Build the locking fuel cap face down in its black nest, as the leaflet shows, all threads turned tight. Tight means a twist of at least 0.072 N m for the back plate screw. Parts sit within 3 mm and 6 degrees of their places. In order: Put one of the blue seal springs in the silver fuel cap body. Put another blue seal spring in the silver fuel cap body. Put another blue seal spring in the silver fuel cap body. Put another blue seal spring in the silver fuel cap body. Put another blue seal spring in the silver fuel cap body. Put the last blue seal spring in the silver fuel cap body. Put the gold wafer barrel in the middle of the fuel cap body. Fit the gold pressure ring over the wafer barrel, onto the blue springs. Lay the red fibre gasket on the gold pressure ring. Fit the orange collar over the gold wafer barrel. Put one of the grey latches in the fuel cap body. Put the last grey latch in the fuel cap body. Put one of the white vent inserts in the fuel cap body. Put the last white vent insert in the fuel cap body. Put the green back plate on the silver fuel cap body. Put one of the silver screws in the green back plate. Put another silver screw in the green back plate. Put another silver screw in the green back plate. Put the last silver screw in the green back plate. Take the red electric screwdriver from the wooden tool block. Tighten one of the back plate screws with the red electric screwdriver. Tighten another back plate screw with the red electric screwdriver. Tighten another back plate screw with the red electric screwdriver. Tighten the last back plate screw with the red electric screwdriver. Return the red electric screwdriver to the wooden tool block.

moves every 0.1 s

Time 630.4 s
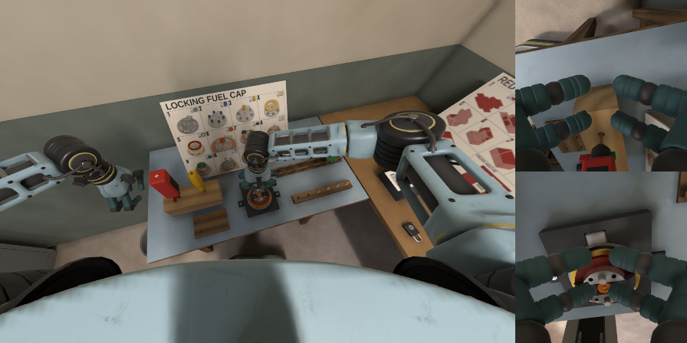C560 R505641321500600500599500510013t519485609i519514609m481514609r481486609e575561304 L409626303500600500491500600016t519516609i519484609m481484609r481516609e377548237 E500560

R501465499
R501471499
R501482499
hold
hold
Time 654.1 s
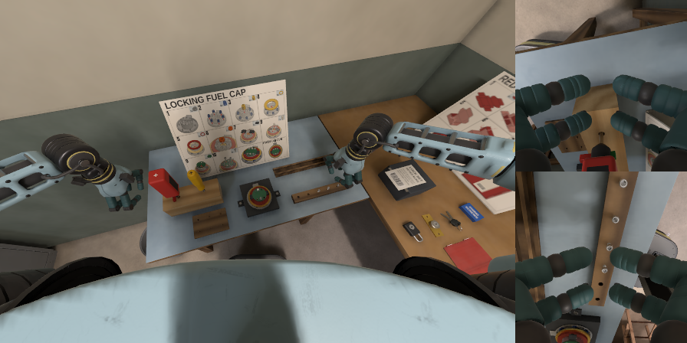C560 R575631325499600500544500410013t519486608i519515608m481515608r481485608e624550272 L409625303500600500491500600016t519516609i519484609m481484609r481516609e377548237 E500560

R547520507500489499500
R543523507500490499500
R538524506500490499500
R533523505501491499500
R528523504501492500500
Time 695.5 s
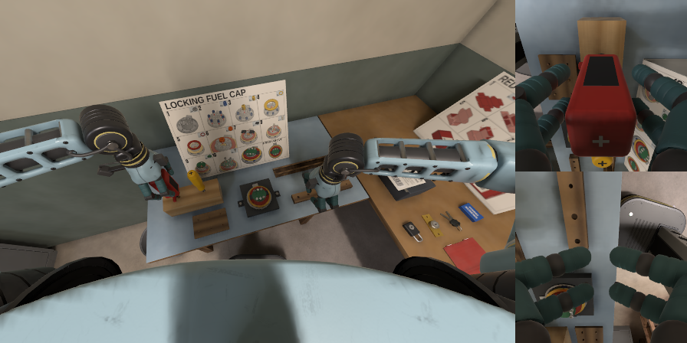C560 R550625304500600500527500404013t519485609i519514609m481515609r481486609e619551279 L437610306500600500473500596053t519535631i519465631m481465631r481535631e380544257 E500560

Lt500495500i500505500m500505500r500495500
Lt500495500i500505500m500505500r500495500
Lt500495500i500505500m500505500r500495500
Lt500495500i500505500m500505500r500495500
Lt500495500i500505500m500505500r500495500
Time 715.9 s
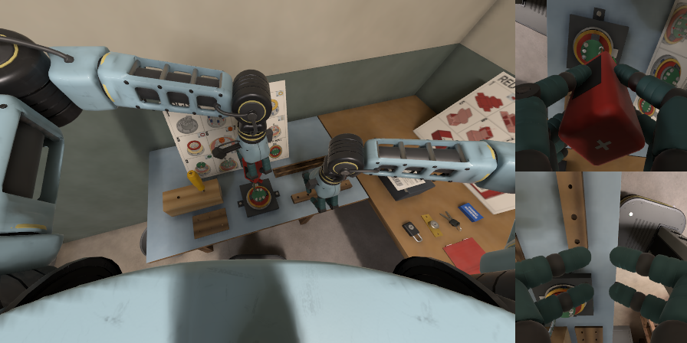C560 R550625304500600500527500404013t519485609i519514609m481515609r481486609e619551279 L501600314499600500455500589018t520518629i519484629m481482629r481520629e427531303 E500560

L499505499i507520491m507526486r506470483
Li507520491m507526486r506470484
Li507520491m507527486r506470484
Li507520491m507527486r506470484
L499505499i507520491m507527486r506470484
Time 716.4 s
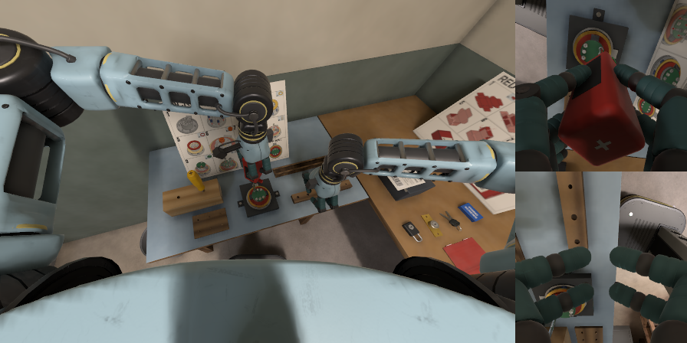C560 R549626304500600500527500404013t519485609i519514609m481515609r481486609e619551279 L501600314498600500455499589018t519518629i519484629m481482628r481520629e428531303 E500560

Li507520491m507527486r506470484
L499505499i507520491m507527486r507470484
Li507520491m507527486r507470484
Li507520491m507527486r507470484
L498506499t498487495i507520491m507527486r507470484
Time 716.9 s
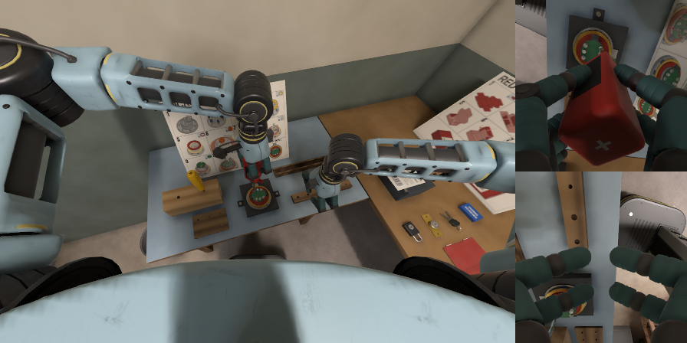C560 R549625304500600500527500404013t519485609i519514609m481515609r481486609e619551279 L501600314498600500455499589018t519518629i519484629m481482628r481520629e428531303 E500560

Li507520491m507527486r507470484
Li507520490m507527486r507470484
Li507520490m507527486r507470484
Li507520491m507527487r507470484
Li507520491m507527486r507470484
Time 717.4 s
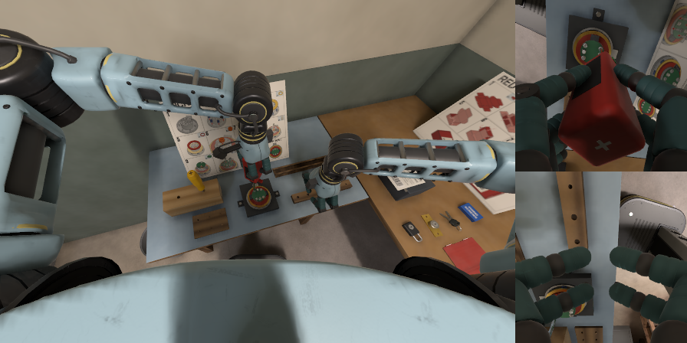C560 R549625304500600500527500404013t519485609i519514609m481515609r481486609e619551279 L501601315498600500455499589018t520518629i519484628m481482628r481520629e428532303 E500560

Li507520491m507527486r507470484
Li508520491m507527486r507470484
Li508520491m507527486r507470484
Lt497487495i508520491m507527486r507470484
Li508520491m507527487r507470484
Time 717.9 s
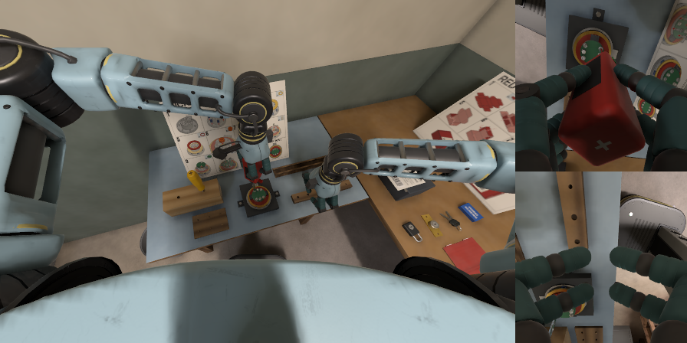C560 R549625304500600500527500404013t519485609i519514609m481515609r481486609e619551279 L501601314498600500455499589018t520518629i519484629m481482628r481520629e428532303 E500560

Li508520491m507527487r507470484
Li508520491m507527487r507470484
L499504498i508520491m507527486r507470484
Li508520491m507527486r507470484
Li508520491m507527487r507470484
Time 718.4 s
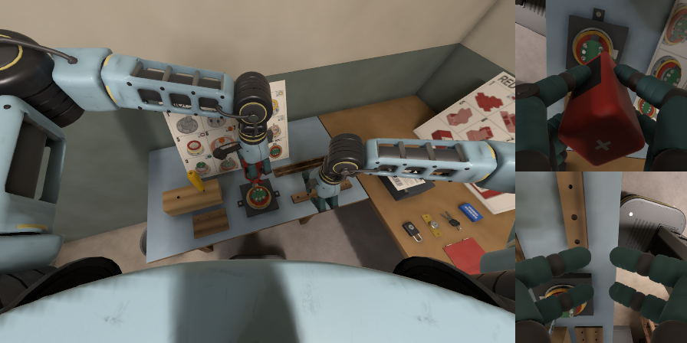C560 R549625304500600500527500404013t519485609i519514609m481515609r481486609e619551279 L501601314498600500455499589018t519518629i519484629m481482628r481520629e428532303 E500560

L499504499500500500500i508521491m507527487r507470484
Li508521491m507527487r507470484
Li508521491m507527487r507470484
Li508521491m507527486r507470484
Li508521490m507527486r507470484
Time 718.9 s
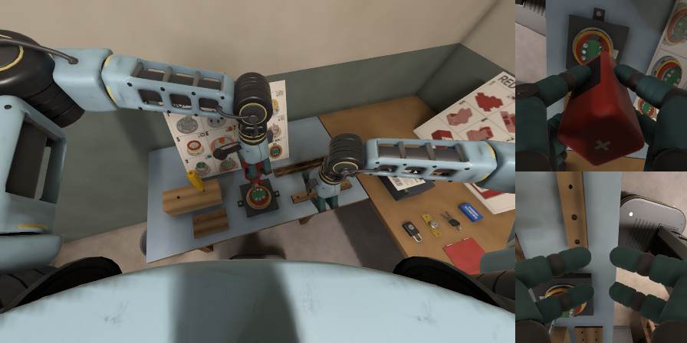C560 R549625304500600500527500404013t519485609i519514609m481515609r481486609e619551279 L501601314498600500455500589018t519518629i519483629m481482628r481520629e428532303 E500560

Li508521490m507527486r507470484
Li508521491m507527487r507470485
Li508521491m507527487r507470485
Li508521491m507526487r507470484
Li508521490m507526486r507470484
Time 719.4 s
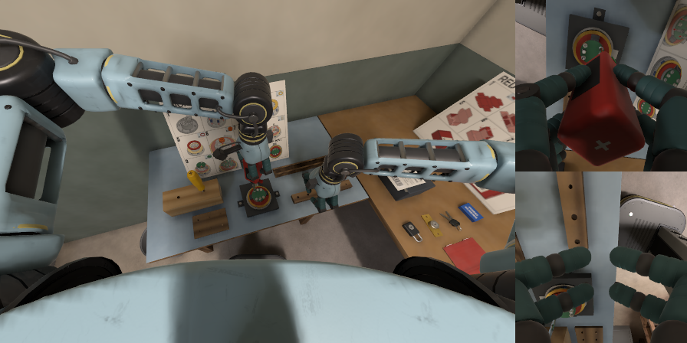C560 R550625304500600500527500404013t519485609i519514609m481515609r481486609e619551279 L501601314498600500454500589018t519517629i519483629m481482628r481520629e428532303 E500560

Li508521490m507526486r507470484
Li508521490m507526487r507469483
L498501498i508521490m507526487r507469483
L498500498i508521490m507526487r507469483
L498499498i508521490m507526487r507469483
Li508521490m507526487r507469484
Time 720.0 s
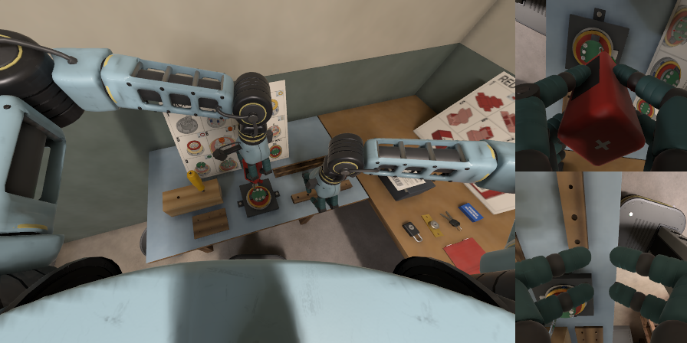C560 R549625303500600500527500404013t519485609i519514609m481515609r481486609e619551278 L501601314498600499453500588018t519517629i519483629m481482628r481520629e428532303 E500560

L499499499500499500500i508521490m507526487r507469484
L499499499500494500500i508521490m507526487r507470484
L499499499500492500500i508521490m507526487r507470484
Li508521490m507526486r507470484
L499498499i508521490m507526486r507470484
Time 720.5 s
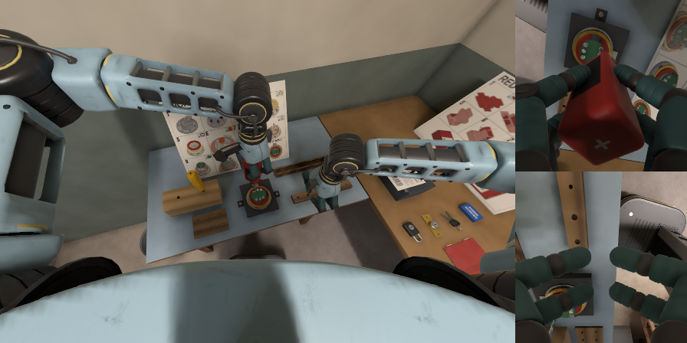C560 R550625303500600500527500404013t519485609i519514609m481515609r481486609e619551278 L501601314498600499448500585018t519517629i519483629m481481628r481520629e428532303 E500560

L499496499i508521490m507527486r507470484
L499493498i508521490m507527486r507470484
L499489498i508521490m507527487r507470484
L504488495i508521490m508527486r507470484
L513490490i508521490m508527486r507470484
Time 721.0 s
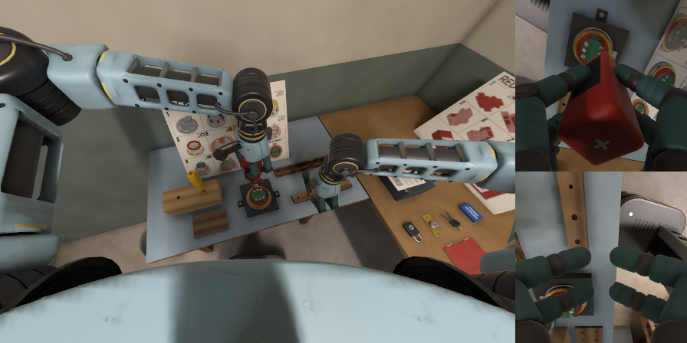C560 R550625303500600500527500404013t519485609i519514609m481515609r481486609e619551278 L501599314498600499447500585018t519517629i519483629m481481628r481520629e428530303 E500560

L520494485i508521490m508527486r507470484
L525498482i508521490m508527486r507470484
L521499484t498487494i508521490m508527486r507470484
L514500489i508521490m508527486r507471484
L506499494i508521490m508527487r507471484
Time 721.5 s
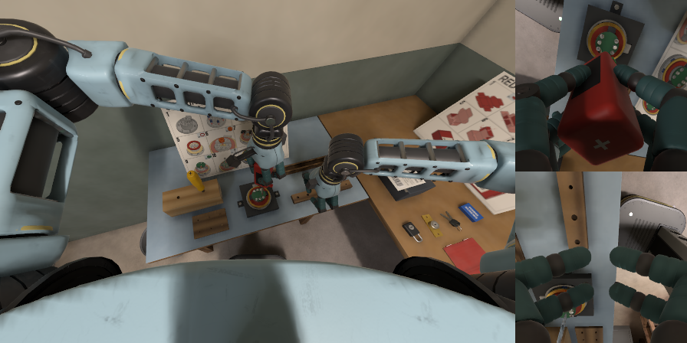C560 R549625303500600500527500404013t519485609i519514609m481515609r481486609e619551278 L509598309498600499447499585018t519518629i519483629m481481628r481520629e434530304 E500560

Li508521491m508527487r507471485
Li508521490m508527487r507471485
Li508521490m508527487r507471485
Li508522490m508527487r507471485
L499499498i508522490m508527487r507471485
L498500498500500499500i508522490m508527487r507471485
L497501498i508522490m508527487r507471485
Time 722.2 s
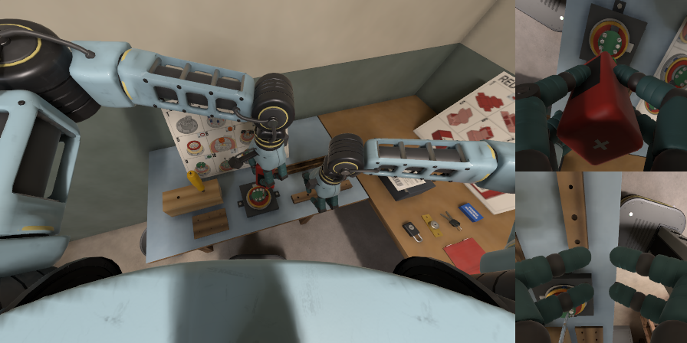C560 R549625303500600500527500404013t519485609i519514609m481515609r481486609e619551278 L509598308498600499447500585018t519517629i519483629m481481629r481520629e435530304 E500560

L498503498i508522490m508527487r507471485
L498505499i508522490m508527487r507471485
L499507499i508522490m508527487r507471485
L499507499i508522490m508527487r507471485
L499505499i508522490m508527487r507471485
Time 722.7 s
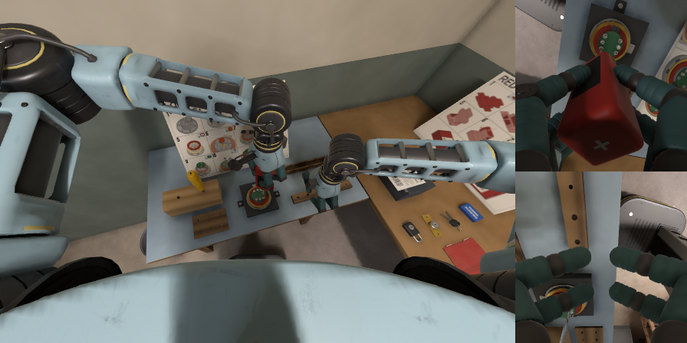C560 R549625303500600500527500404013t519485609i519514609m481515609r481486609e619551278 L509600308499600499447500585018t519517629i519483629m481481629r481520628e435531304 E500560

L499505499i508522490m508527487r507471485
Li508522490m508527487r507471485
Li508522490m508527487r507471485
Li508522490m508527487r508471485
L498505499i508522490m508527487r508471485
